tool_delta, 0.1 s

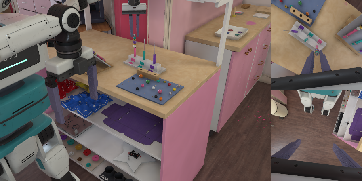R -174 430 613, 0 100 0, 55 0 84, 128. L -12 485 1396, 0 100 0, -100 0 -2, 21. Base. Camera 665, -1 52 85, 100 1 0

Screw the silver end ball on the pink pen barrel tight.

R500500500 L500500500500500453500 B500500500
